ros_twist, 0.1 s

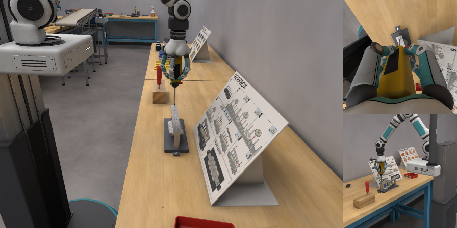R 516 149 1082, -1 0 -100, 30 -95 0, 40, tips 0 -27 147, 25 -5 145, 9 25 144, -20 22 146, -26 -12 147. Base. Camera 480 -791 1372, 2 90 -44, 100 -1 3

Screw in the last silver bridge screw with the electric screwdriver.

twist: {linear: {x: -0.019, y: -0.224, z: 0.051}, angular: {x: 0.04, y: -0.04, z: -0.21}}
gripper: {position: 0.024}
thumb: {thumb_x: 0.000, thumb_y: 0.000, thumb_z: 0.000}
index: {index_x: 0.000, index_y: 0.000, index_z: 0.000}
middle: {middle_x: 0.000, middle_y: 0.000, middle_z: 0.000}
ring: {ring_x: 0.000, ring_y: 0.000, ring_z: 0.000}
little: {little_x: 0.000, little_y: 0.000, little_z: 0.000}
cmd_vel: {linear: {x: 0.000, y: 0.000}, angular: {z: 0.00}}
